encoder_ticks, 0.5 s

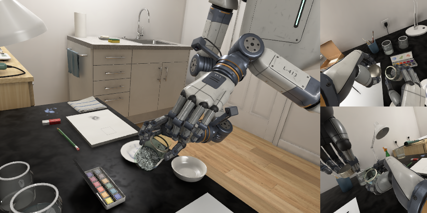R joints -1 13 -61 74 85 76 -3, 400 -59 129, 91 30 -29, 41 -79 46, 49, tips 16 14 124, 21 76 125, 4 81 126, -12 79 121, -28 76 109. L joints 6 9 -51 119 -28 -84 67, 391 -8 196, 24 -18 -96, -95 -26 -19, 41, tips 15 -17 124, 21 -72 125, 4 -75 126, -12 -67 122, -28 -69 109. Torso joints 681. Camera 703 270 401, -63 -69 -36, -76 64 11
2035,2201,1352,2892,3019,2914,2010,49,16,14,124,21,76,125,4,81,126,-12,79,121,-28,76,109,2121,2154,1468,3402,1733,1087,2812,41,15,-17,124,21,-72,125,4,-75,126,-12,-67,122,-28,-69,109,681

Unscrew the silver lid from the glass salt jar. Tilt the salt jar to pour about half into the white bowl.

1999,2280,1329,3001,3023,2882,1766,34,17,53,112,20,57,120,5,68,122,-12,75,121,-28,76,109,2079,2318,1486,3513,1808,1167,2748,26,17,-56,112,20,-51,119,4,-60,121,-12,-63,121,-28,-68,109,681
